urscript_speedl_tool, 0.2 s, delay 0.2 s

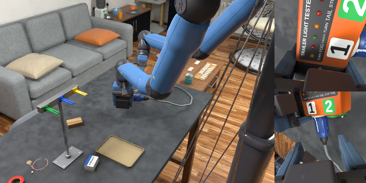R 30 665 1205, -10 84 -53, 3 53 85, 70. L -59 762 1124, -2 100 9, 100 2 -7, 74. Base. Camera 860, 1 52 85, 100 -2 0

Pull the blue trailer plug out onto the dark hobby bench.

speedl(in_tool([0.018, 0.001, 0.003, 0.05, -0.04, -0.02]), a=5) # right
rq_move(65) # right
speedl(in_tool([0.023, -0.025, -0.031, 0.05, 0.17, -0.04]), a=5) # left
rq_move(81) # left
set_base([0.000, 0.000, 0.00])
